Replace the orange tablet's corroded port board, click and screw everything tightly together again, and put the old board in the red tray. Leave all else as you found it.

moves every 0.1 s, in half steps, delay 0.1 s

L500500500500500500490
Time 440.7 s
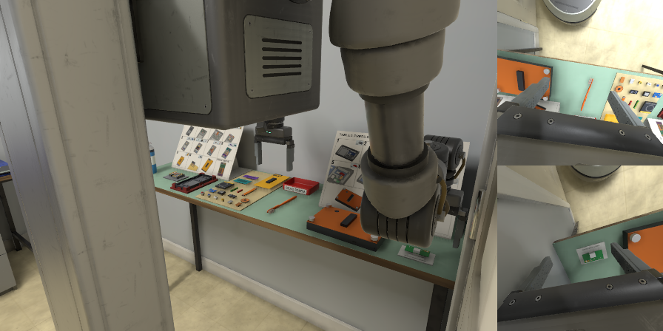C517 R606602417500600500425500566110e557552358 L517574483500600500424500566110e463484499

L503492495500526500500e508474502
L504482486500568500480e517454501
L505472480500596500500
L505470476500604500490
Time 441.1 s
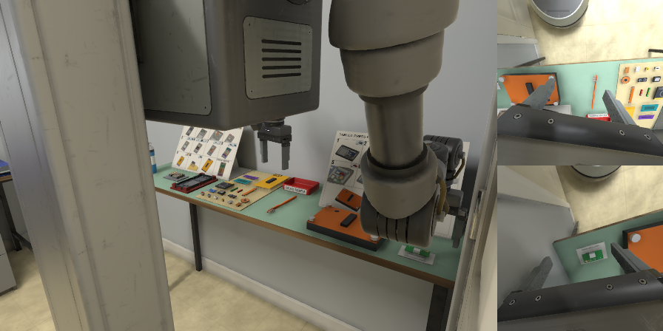C517 R606603417500600500425500566110e557553358 L518571481500600500458500591090e466478499

L507470477500606500500
L506470478500608500490
L506470478500606500500e518462495
L506470478500606500490e520458496
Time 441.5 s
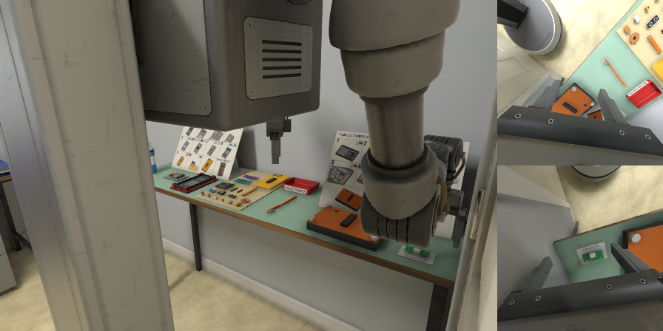C517 R606603417500600500425500566110e557553358 L519565476500600500534500594070e469471498

L507470477500606500500e519460492
L507470477500608500490e518462491
L504472478500606500500e515464492
L506470478500606500490
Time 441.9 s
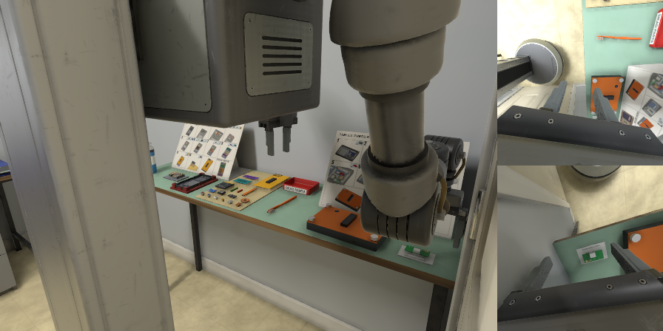C517 R606603417500600500425500566110e556552358 L520559471500600500591500542050e472462497

L506470478500608500500
L506472478500606500490
L507470477500606500500e515462487
L507470477500606500500e517456484
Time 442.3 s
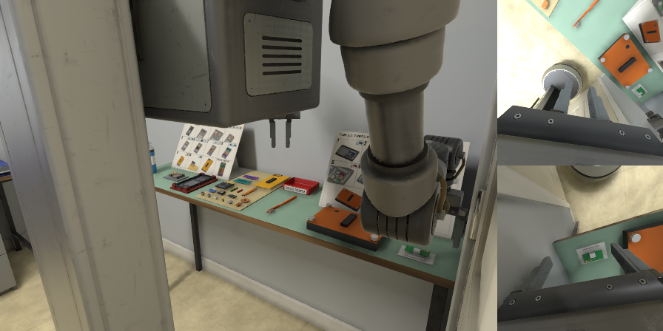C517 R606603417500600500425500566110e556552358 L522552466500600500594500465030e475455494

L504478482500580500500e513468486
L502490492500538500500e504488495
hold
hold
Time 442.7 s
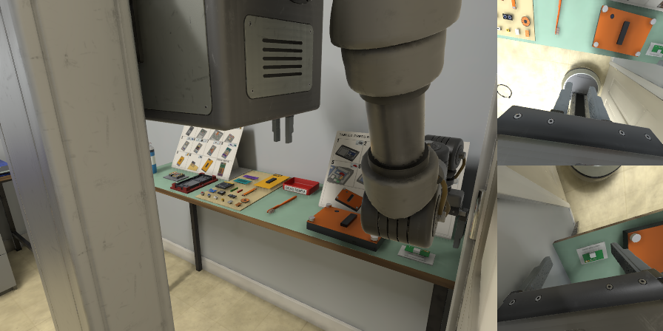C517 R606602417500600500425500566110e557552358 L522550464500600500575500434030e477451493

hold
B500500503
B500500511
B500500522
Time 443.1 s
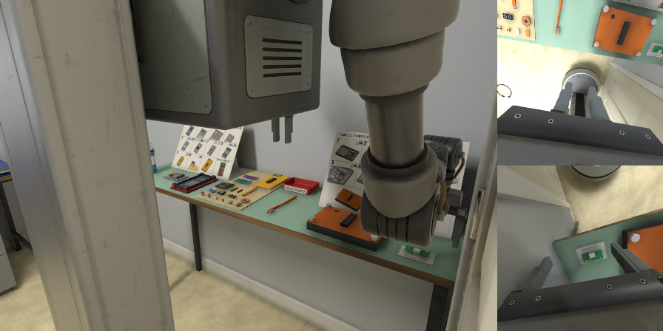C517 R605603419500600500424500565110e557552359 L521550464500600500576500435030e475451493

B500500533
R495498504 L495500504 B500500542
B500500551
B500500560
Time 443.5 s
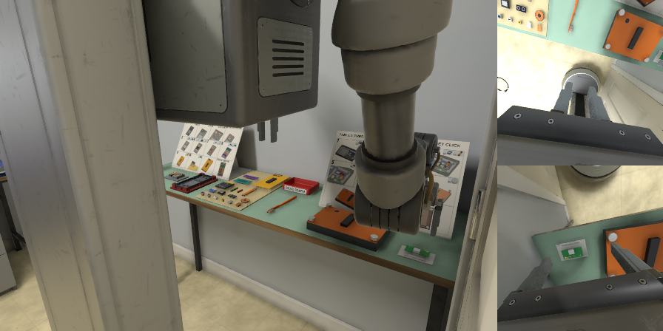C517 R596603435500600500416500555110e555552370 L507550470500600500584500445030e458451493

B500500567
B500500571
R499500502 B500500576
L497500500 B500500577
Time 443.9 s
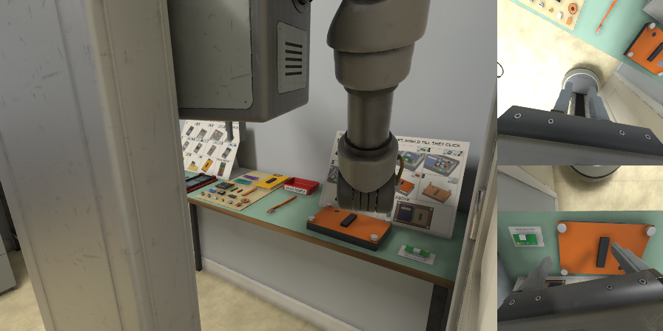C517 R576603461500600500407500536110e550552388 L482550476500600500593500464030e429451487

B500500579
B500500579
B500500577
B500500572
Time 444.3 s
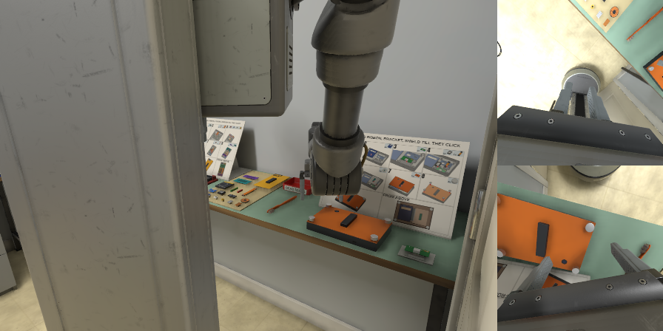C517 R548603484500600500401500513110e540552407 L452550476500600500599500487030e399451474

B500500567
B500500562
B500500554
R504500498 B500500547
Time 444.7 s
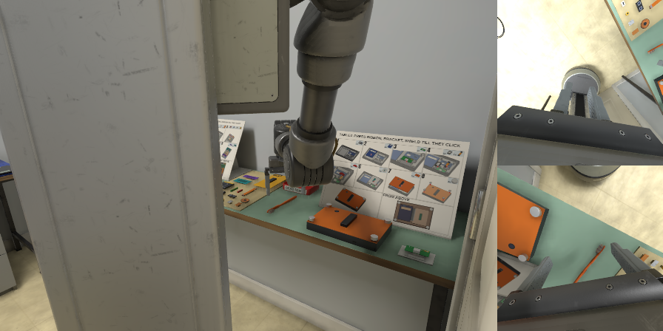C517 R522603496500600500400500494110e529552419 L430550470500600500600500506030e378451459

B500500537
L504498499 B500500526
R502500499 B500500515
R504500499 L504500501
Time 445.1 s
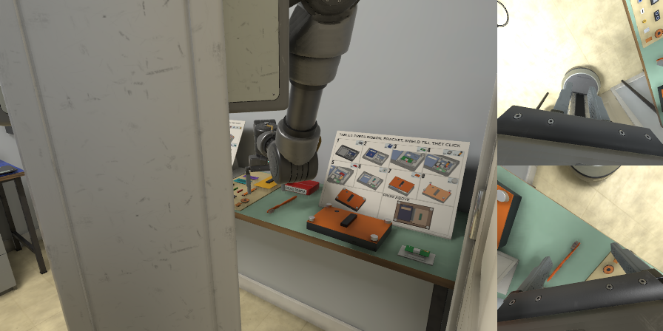C517 R510602500500600500401500485110e524552424 L420550466500600500599500515030e369451451

hold
hold
hold
hold
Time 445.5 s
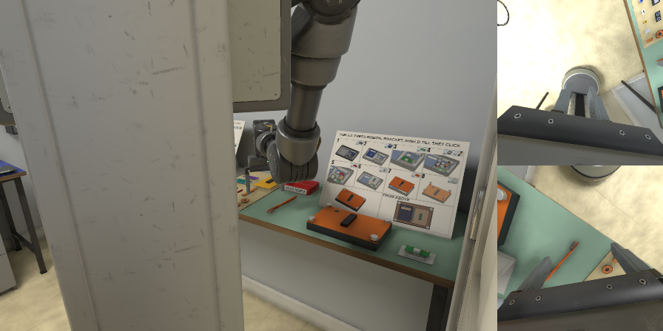C517 R511603500500600500401500485110e524552424 L421550467500600500599500515030e369451451

hold
R503496503502500499500
R509486516509500495500
R518468535520498488500
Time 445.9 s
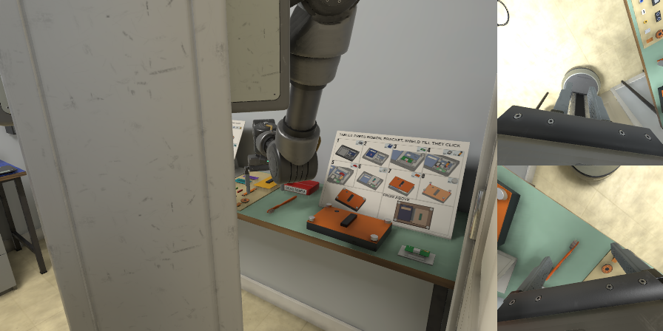C517 R511601501501600503401502485110e525552424 L421550467500600500599500515030e369451451

R520446553533494483500
R509424566543488482500
R483410569549478483500
R451408565549468483500
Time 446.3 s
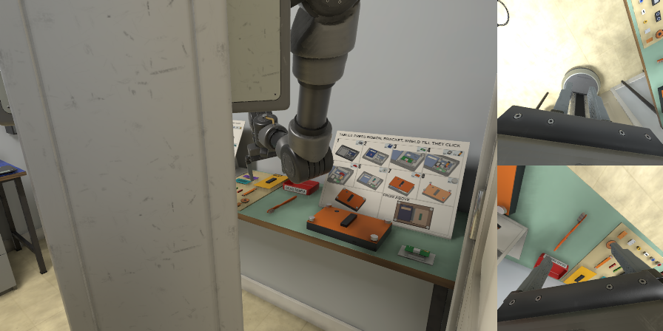C517 R512586514512594532404520479110e536551427 L421550467500600500599500515030e369451451

R420422550543462484500e546470541
R400440535536456486500e539462554
R391458519529448486500e533454561
R402480499521448484500e525452562
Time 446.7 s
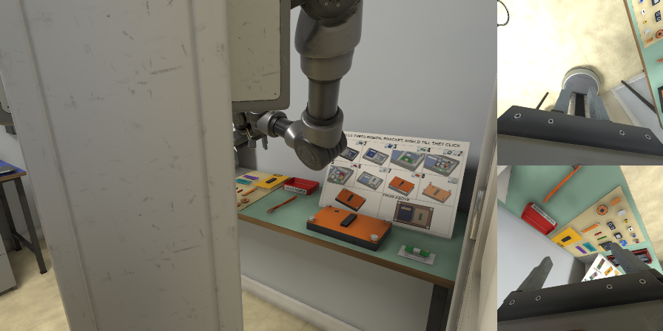C517 R493573522508580560417539459110e544543438 L421550467500600500599500515030e369451451

R425502485512452482500e523452554
R453520473504456482500e521452548
R480532466497462480500e522452544
R505538465495470481500e520456536
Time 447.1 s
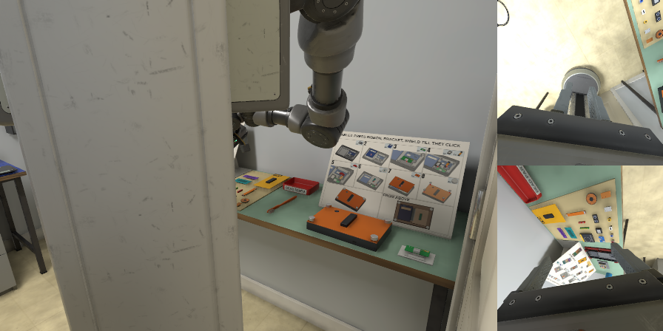C517 R482576517499576565440552439110e549532449 L421550467500600500599500515030e369451451

R521538470493478481500e519462530
R528534474491484482500e514470523
R528524480492488486500e509476516
R522514488494494491500e507484511
